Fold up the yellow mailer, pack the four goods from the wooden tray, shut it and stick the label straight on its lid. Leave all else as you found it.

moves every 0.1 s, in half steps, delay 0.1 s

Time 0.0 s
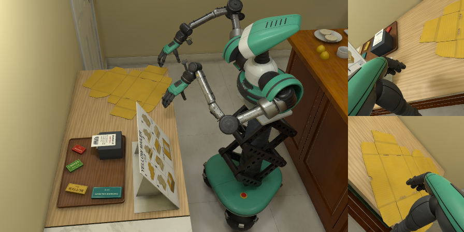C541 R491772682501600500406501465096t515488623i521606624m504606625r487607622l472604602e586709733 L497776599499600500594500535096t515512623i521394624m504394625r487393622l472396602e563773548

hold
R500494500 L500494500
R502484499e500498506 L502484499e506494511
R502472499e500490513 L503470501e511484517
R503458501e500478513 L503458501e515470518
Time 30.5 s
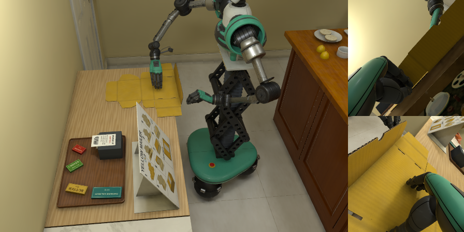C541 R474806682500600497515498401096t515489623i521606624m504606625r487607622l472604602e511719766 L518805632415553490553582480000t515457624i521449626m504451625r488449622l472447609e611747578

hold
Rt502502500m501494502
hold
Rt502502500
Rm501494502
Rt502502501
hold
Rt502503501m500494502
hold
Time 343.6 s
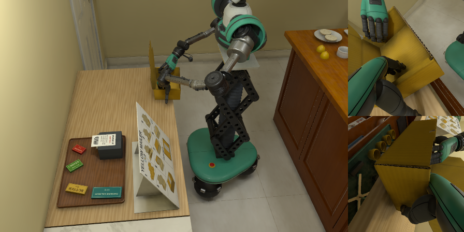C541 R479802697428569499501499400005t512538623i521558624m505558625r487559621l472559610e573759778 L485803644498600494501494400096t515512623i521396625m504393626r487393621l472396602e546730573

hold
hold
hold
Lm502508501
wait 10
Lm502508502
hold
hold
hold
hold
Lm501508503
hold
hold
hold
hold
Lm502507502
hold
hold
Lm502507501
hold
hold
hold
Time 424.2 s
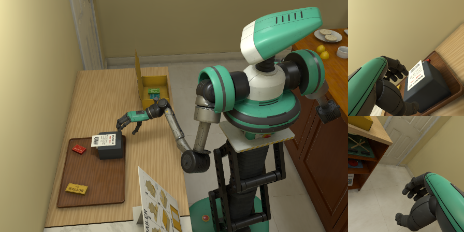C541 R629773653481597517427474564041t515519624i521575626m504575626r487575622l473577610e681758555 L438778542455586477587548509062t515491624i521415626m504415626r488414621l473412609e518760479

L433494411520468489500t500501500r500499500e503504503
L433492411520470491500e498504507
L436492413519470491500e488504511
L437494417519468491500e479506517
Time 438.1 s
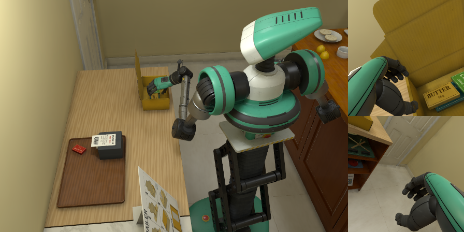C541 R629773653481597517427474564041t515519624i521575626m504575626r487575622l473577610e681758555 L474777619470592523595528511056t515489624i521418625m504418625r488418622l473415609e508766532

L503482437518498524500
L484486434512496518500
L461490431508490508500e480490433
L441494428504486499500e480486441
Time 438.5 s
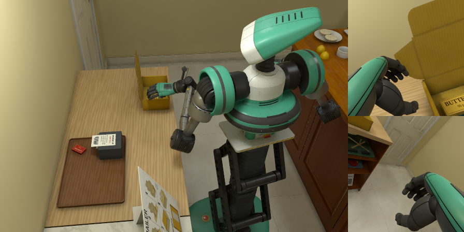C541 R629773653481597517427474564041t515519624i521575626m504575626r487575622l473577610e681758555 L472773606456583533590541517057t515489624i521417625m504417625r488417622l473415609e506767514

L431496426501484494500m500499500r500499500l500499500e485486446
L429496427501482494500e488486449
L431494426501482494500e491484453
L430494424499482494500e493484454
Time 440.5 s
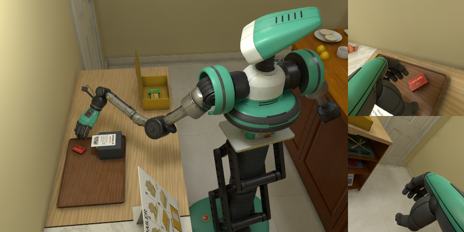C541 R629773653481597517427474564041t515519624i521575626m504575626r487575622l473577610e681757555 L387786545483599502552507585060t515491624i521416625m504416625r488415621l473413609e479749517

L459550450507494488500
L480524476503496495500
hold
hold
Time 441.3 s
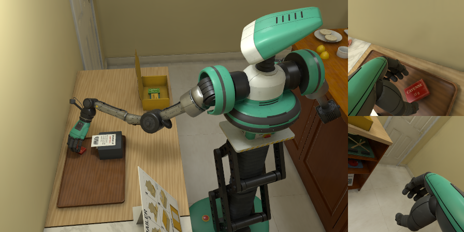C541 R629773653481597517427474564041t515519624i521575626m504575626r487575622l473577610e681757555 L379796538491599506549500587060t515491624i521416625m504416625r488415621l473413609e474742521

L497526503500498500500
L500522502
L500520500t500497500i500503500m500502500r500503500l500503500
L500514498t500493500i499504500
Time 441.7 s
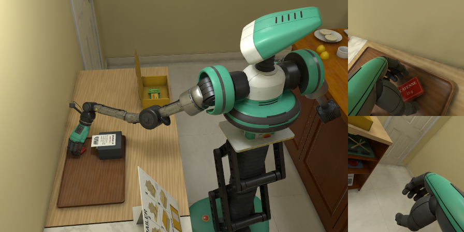C541 R629773653481597517427474564041t515519624i521575626m504575626r487575622l473577610e681757555 L378802539491599505548499588060t515491624i521416625m504416625r488415621l473413609e473740525

L500506500t500498500i500502500r500502500l500502500
L500502500t500493500i500504500m500503500
Lt500499500i500503500r500503500l500502500
Lt500496500i500505500m500505500r500505500l500505500
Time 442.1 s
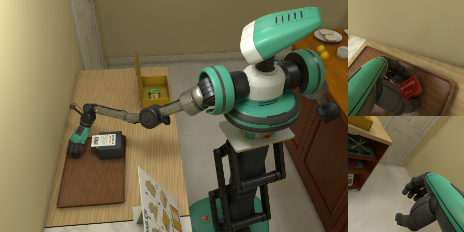C541 R629773653481597517427474564041t515519624i521575626m504575626r487575622l473577610e681757555 L378804538491599505548499588051t515485625i521420625m504419625r488418621l473416609e473740526

Lt500496500i500505500m500505500
Li500505500m500505500r500505500l500504500
Lt500496500i500505500m500505500r500505500l500505500
Lt500496500i500505500m500505500r500505500
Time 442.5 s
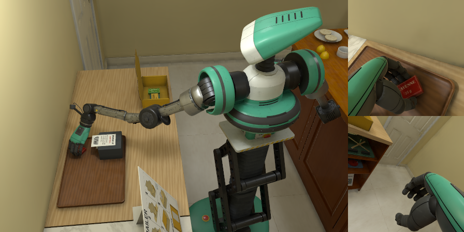C541 R629773653481597517427474564041t515519624i521575626m504575626r487575622l473577610e681757555 L378804538491599505548499588041t515481625i521426625m504424625r488424622l473421609e473740526

Lt500496500i500505500m500505500r500505500l499505500
Lt500501500i500499500m500505500r500505500l499505500
Lt500493498i500503499m500501499r500506500l500506500
Lt501481496i500508498m500503499r500502500
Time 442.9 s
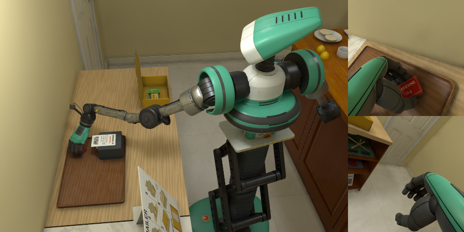C541 R629773653481597517427474564041t515519624i521575626m504575626r487575622l473577610e681757555 L378804538491599505548499588038t515481625i521428626m504429626r488429622l472428609e473740526

Lt502470492i499514497m500505498r500503499
Lt502470491i499515496m500507498r500504499
Li499517496m501508498l500502500
Lt501472491
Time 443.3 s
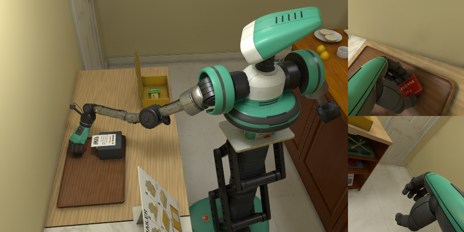C541 R629773653481597517427474564041t515519624i521575626m504575626r487575622l473577610e681757555 L378804538491599505548499588035t516477624i521428625m503428625r487430622l473431609e473740526

hold
L500498500t500472491
L500496500
L500492500
L500486500
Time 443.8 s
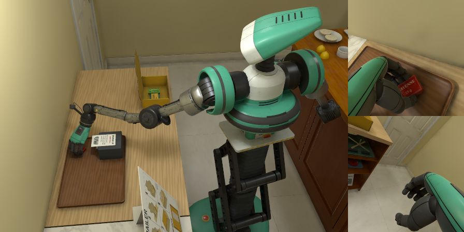C541 R629773653481597517427474564041t515519624i521575626m504575626r487575622l473577610e681757555 L378803538491599505548499588034t516477624i521428625m504428625r487430622l473433609e473740526

L500476502
L501468504
L499454504
L499448504
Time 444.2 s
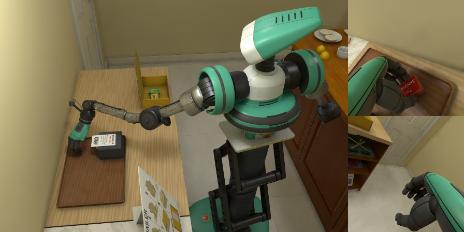C541 R629773653481597517427474564041t515519624i521575626m504575626r487575622l473577610e681757555 L378798539491599505548500588034t516477624i521428625m504428625r487429622l473433609e473740524

L499464504
L500486502
Lt499472491
L500500500
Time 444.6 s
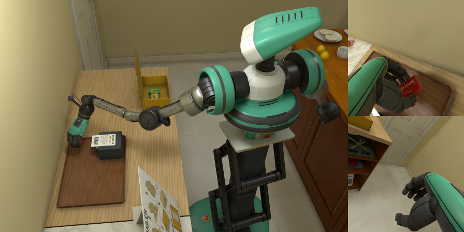C541 R629773653481597517427474564041t515519624i521575626m504575626r487575622l473577610e681757555 L378792539491599505548500588034t516477624i521428625m504428625r487429622l473433609e473740523

hold
hold
L516468523498512500500
L533436543496524499500
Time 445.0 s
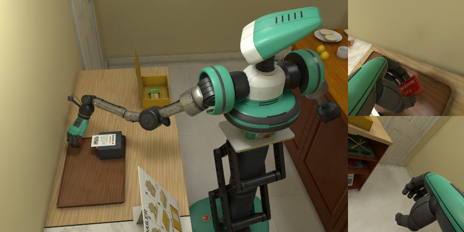C541 R629773653481597517427474564041t515519624i521575626m504575626r487575622l473577610e681757555 L378791540491599505549500587034t515477624i521428625m504428626r487429622l473433609e473740523

L545426551496530499500
L550432552498532499500
L563452549499532502500
L577472545497532505500e531536460
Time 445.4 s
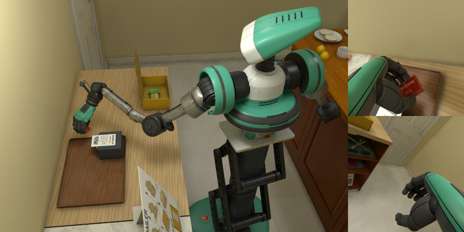C541 R629773653481597517427475564041t515519624i521575626m504575626r487575622l473577610e681757555 L388776551492600505567502574034t515477624i521428625m504428626r487429622l473433609e477745519

L586486543498532507500
L592492541498532509500
L596494539498530509500t499473491m500509497r501506498
L596496541498530509500
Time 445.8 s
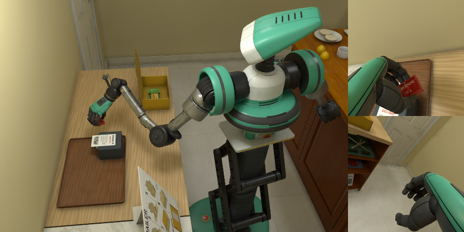C541 R629773653481597517427475564041t515519624i521575626m504575626r487575622l473577610e681757555 L406773559486599505582508557034t515477624i521428625m504428626r487429622l473433609e485754510

L594496541498532509500e536520462
L594496541498532509500e530514462
L596496541498532509500t500471491i500516496m500508498r501504499e527510467
L596496541498532507500e526508471
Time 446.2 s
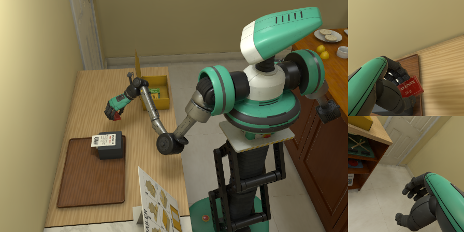C541 R629773653481597517427475564041t515519624i521575626m504575626r487575622l473577610e681757555 L426772568480598508591516538035t514478624i520429625m504429625r488430622l473433609e493758502

L594496541498532507500e521506476
L591496544499530506500e515504484
L583496554501526504500
L575494562504524501500
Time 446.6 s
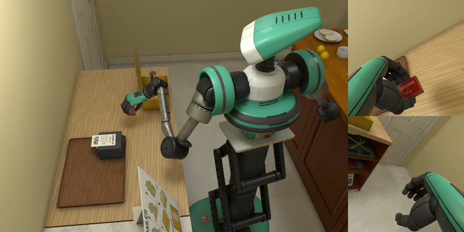C541 R629773653481597517427475564041t515519624i521575626m504575626r487575622l473577610e681758555 L445771577477597511596521517035t514478624i521429625m503429625r488429622l473433609e497760497

L570494569505522497500
L569494572507520496500
L567494572507520496500t502472492e501508545
L565494573507518494500e501508547
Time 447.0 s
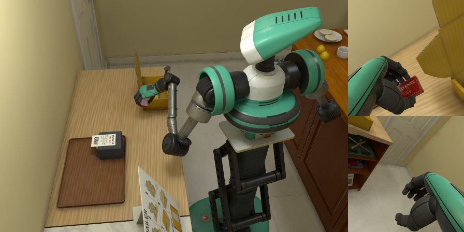C541 R629773653481597517427475564041t515519624i521575626m504575626r487575622l473577610e681757555 L460770592480596519598520502035t514478624i521429625m503429625r488429622l473433609e498762504

L557498573505516495500
L549504577502512493500
L528518582500502490500
L507532587495494489500
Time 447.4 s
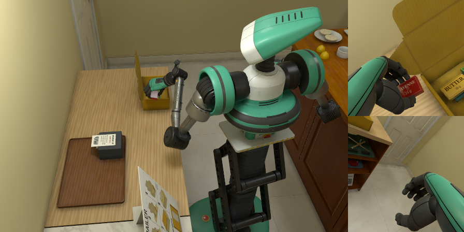C541 R629773653481597517427474564041t515519624i521575626m504575626r487575622l473577610e681757555 L472770609486596523598516493035t514478624i521429625m503429625r488429622l473433609e499764516

L493540590493488487500
L487542590490486486500
L484544588490484486500
L485546582491486488500
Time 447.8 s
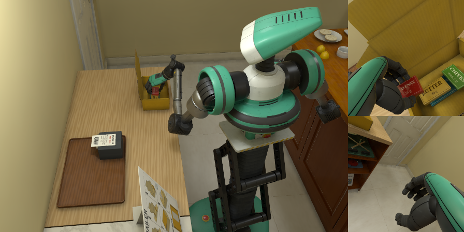C541 R629773653481597517427475564041t515519624i521575626m504575626r487575622l473577610e681757555 L471779628494599515600506501035t514478624i521429625m503429625r488429622l473433609e503762537

L490552560494490491500e509474564
L494556536497492495500e506484534
L495556514
L497548503
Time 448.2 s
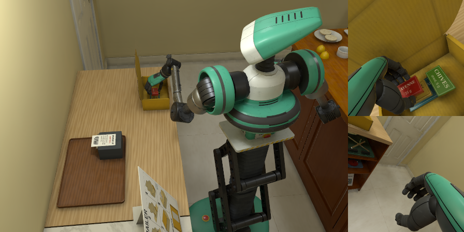C541 R629774653481597517427475564041t515519624i521575626m504575626r487575622l473577610e681758555 L470790639499600510600500508035t514478624i521429625m503429625r488429622l473433609e506757552

L498538499502500500500
L500524498t503471492r500504499
L500512498
hold
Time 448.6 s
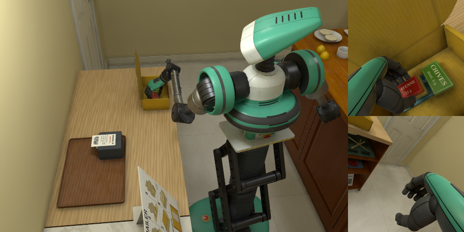C541 R629773653481597517427474564041t515519624i521575626m504575626r487575622l473577610e681758555 L469797639499599511600500508035t515478624i521429625m503429625r488429622l473433609e507757551

hold
Lt501485497i500508498m500504499r500502499
Lt499500500i500501500m500501500r501500500
Lt500501500i500499500m500499500r500499500l500499500
Lt500501500i500498500m500498500r500498500l500498500
Lt500501500i500498500m500497500r500497500l500497500
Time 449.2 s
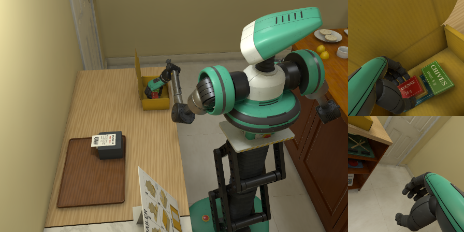C541 R629773653481597517427474564041t515519624i521575626m504575626r487575622l473577610e681758555 L469797639499599511600500508038t514481625i521428626m503428626r488428621l473432609e507758551

Lt500502500i500497500m500497500r500497500l500496500
Lt500508500i500492500m500492500r500492500l500487500
Li500493500l500487500
Lt500505500
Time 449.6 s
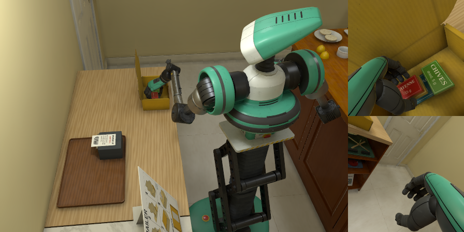C541 R629773653481597517427474564041t515519624i521575626m504575626r487575622l473577610e681758555 L469797639499599511600500508049t514485625i521422626m503422626r488422621l473423610e507758551

Lm501499500r499498500
Lt501499500
hold
R492500500506500499500 L500484500
R477502499514498497500 L500456500
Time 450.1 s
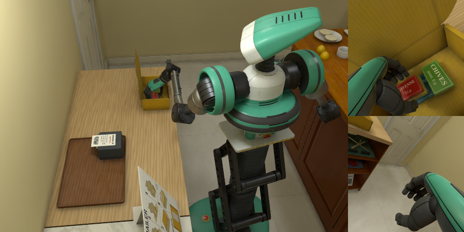C541 R629773653481597517427474564041t515519624i521575626m504575626r487575622l473577610e681758555 L469797639499599511600500508053t515487625i521419626m504419626r487419621l473417609e507758551

R467504500519496495500t500499500r500501500l500501500 L502440501500504502500
R463506501523496494500 L507440502501508504500
R461506501523496494500 L516450506499516506500
R461506501523496494500 L526460512500526510500
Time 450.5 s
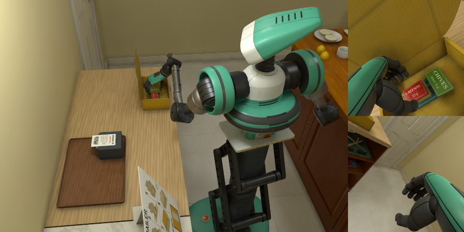C541 R622774654484594531425468558042t515518624i521575626m504575626r487576622l473578610e678759552 L470785640497599511600502504053t515487625i521419626m504419626r487419621l473417609e506757551

R463506501523496494500i500501500m500501500 L532468515501532514500
R463506501523496494500 L534472514502534516500
R463506501524496496500 L534472512502534518500
R463506501524498496500 L536472512504536517500
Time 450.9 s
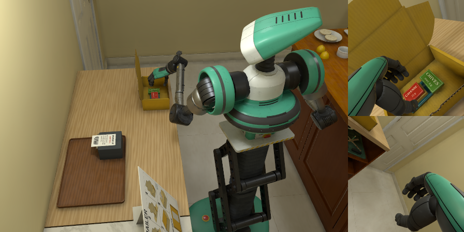C541 R614775654486588546422462549043t515518624i521576626m504576626r487576622l473578610e675761549 L477778643489598514597513481053t515487625i521419626m504419626r487419621l473417609e505758549

R463506501521498495500r500501500l500501500 L534472514504536516500e481500480
R463506501521498495500 L534472514502534516500
R464506503523498494500 L532474513502534516500
R464508503523498494500 L529476511504536516500
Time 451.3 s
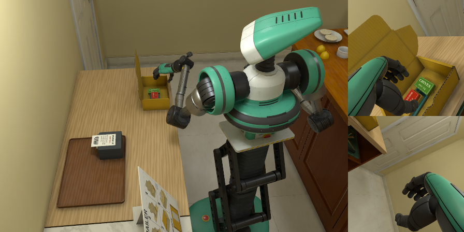C541 R606776655489579560420457541043t515518624i521576626m504576626r487577622l473579610e670764546 L484772646481596519587526457053t515487625i521419626m504419626r487419621l473417609e502758545

R463508501523496494500t500499500 L523480511504536516500
R465506500521496495500 L516486508504536516500
R469506501519496495500 L508490506503536514500
R472504503519494493500 L503494505501536512500
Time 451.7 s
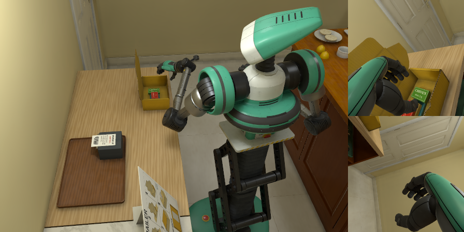C541 R599778656490569572417455532044t515517624i521576626m504576626r487577622l473579610e666765544 L488768648476593528569536437053t515487625i521419626m504419626r487419621l473417609e497758540

R476500502515490492500i500501500m500501500 L503494505501536512500
R484498502510486491500e526490524 L501496504503536514500
R492496500508482490500e543482535 L501494504503536514500
R494496499506480490500e553474543 L501496504503536514500
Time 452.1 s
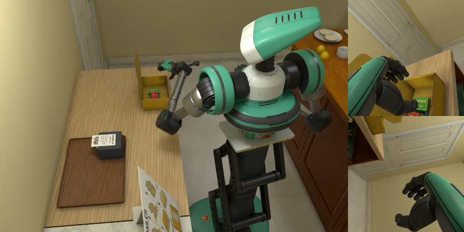C541 R594778657488562577412457521045t515517624i521577626m504577626r487577622l473579610e668765546 L488767650475590535546543422053t515487625i521419626m504419626r487419621l473417609e491756534

R494494499505478488500t500499500r500501500l500501500 L501496504503538512500
R494492501505478488500 L501494504503538512500
R494494501503478489500 L501494504503536514500e460466479
R494494501503480489500 L499496504503536514500
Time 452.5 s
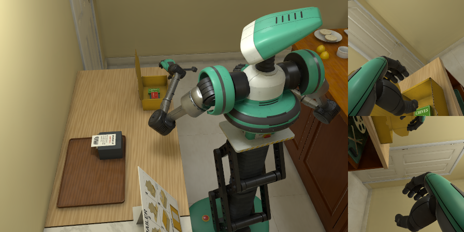C541 R592776656481560578407464505045t515517624i521577626m504577626r487578622l473580610e680758556 L489766651477587543519548414053t515487625i521419626m504419626r487419621l473417609e483751528

R496492501503480489500i500501500m500501500 L499496504503536514500
R496492499503478489500 L499494506503536514500
R496494499505478486500 L501494506503536514500
R496494501505480486500e526450549 L499496504505536513500
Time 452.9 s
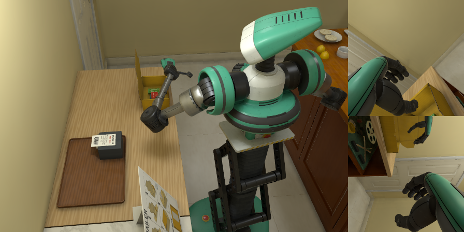C541 R591775656474560576404473489046t515516624i521578626m504578626r487578622l473580610e689748568 L489765652480583551490550414053t515487625i521419626m504419626r487419621l473417609e475743525

R494494501503480489500t500499500r500501500l500501500 L499494502503536514500
R494492501503478489500 L500492502503536514500
R496492501505478488500e508464535 L505488497502534516500
R496492499505478488500 L512486489498532519500
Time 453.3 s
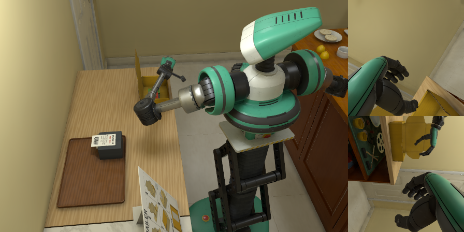C541 R590774657469560574405482474047t514516624i521578626m504578626r487579622l473581610e694737578 L490763653485580558463550422053t515487625i521419626m504419626r487419621l473417609e468732524

R494494499505480488500 L519482483496532519500
R494492501505480486500 L523478476495530522500
R496492499503478487500 L524478474495530524500
R496490501503478489500 L528478473493532524500
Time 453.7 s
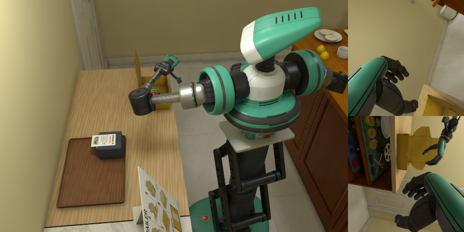C541 R589773657463560571409492459047t514516624i521578626m504578626r487579622l473581610e693735582 L494759649485579560439540432053t515487625i521419626m504419626r487419621l473417609e463718525

R499490502502480489500i500501500m500501500 L529478475493532524500
R499488504500480490500 L529478475493530524500
R501484506498480490500 L527478475493530524500
R504480507494480491500 L527478475495532522500
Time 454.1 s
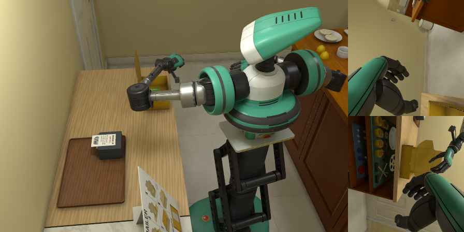C541 R588770657457563565416500446048t514516624i521578625m504579626r487579622l473581610e691734586 L500755644484578560419525447053t515487625i521419626m504419626r487419621l473417609e461712524

R509478510491480490500t501499500r500501500l500501500 L522480478495532520500
R509478510489480490500 L514484482494532516500e499490506
R507476511489480490500 L505488486492534510500e501494512
R507476511489480490500 L496492491493536506500e502498516
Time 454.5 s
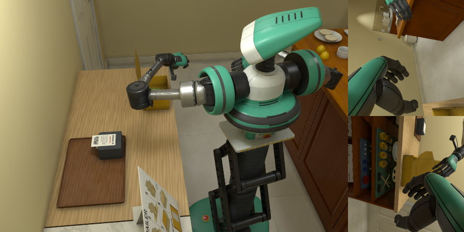C541 R590766658453569554425501434049t515515624i521579625m504579626r487579622l473582610e688734591 L504751639488579561406511467053t515487625i521419626m504419626r487419621l473417609e461709524

R507476511490480492500t500499500i500501500 L492494494493538504500
R509476510490480492500 L491494496492538502500
R509476510489478490500 L491494496492538500500
R509476512489478490500 L491494496492538500500
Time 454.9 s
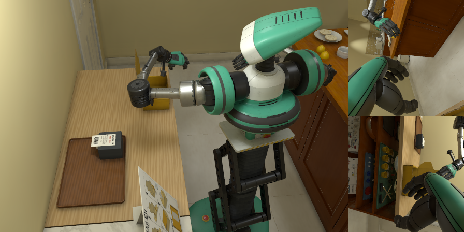C541 R591761660450576542436501423050t515514624i521579625m504579626r487580622l473582610e682733598 L503750638502582558401508493053t515487625i521419626m504419626r487419621l473417609e461710528

R507476511489480490500m500501500r500501500l500501500 L491494496492538502500
R507478511489480490500 L491496496492538502500
R507476511491480490500 L491496496492538502500
R507476511491480490500 L491496496493538504500
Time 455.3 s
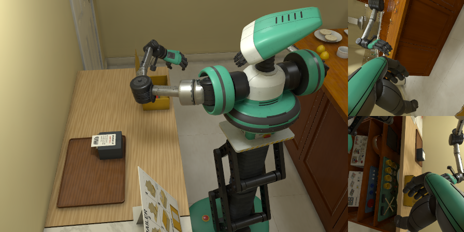C541 R593757662450582528449498414050t515514624i521579625m504580626r487580622l473583610e675731605 L501749636517585551403507521053t515487625i521419626m504419626r487419621l473417609e463712536

R507476511492480492500t500499500 L491496498493538504500i500501500
R507476511490478492500 L491498498493538504500
R507476511489478490500 L491496496493538504500e523488554
R507476511491480490500 L491496496493538504500e525482554
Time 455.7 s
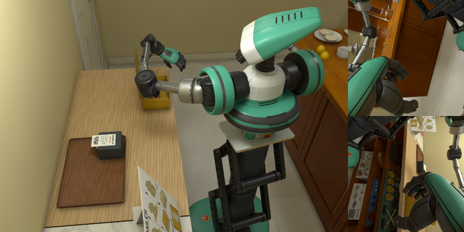C541 R595752664452586514463495407051t515514624i521579625m504580626r487580622l473583610e666727612 L500748635529587540412507548053t515487625i521420626m504419626r487419621l473417609e468712547

R504482507494484491500 L493496498494528501500e522490542
L498498499496514501500
hold
R501500498500500500500 L500500500500500502500
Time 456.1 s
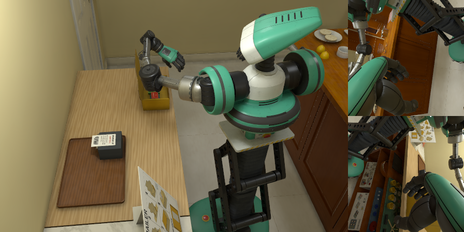C541 R595749665455589506472493404051t515513624i521579625m504580626r487580622l473583610e659723617 L499748634534588532422508562053t515487625i521420626m504419626r487419621l473417609e472710555

L500500500
hold
L500500500 B501499501
B503496507
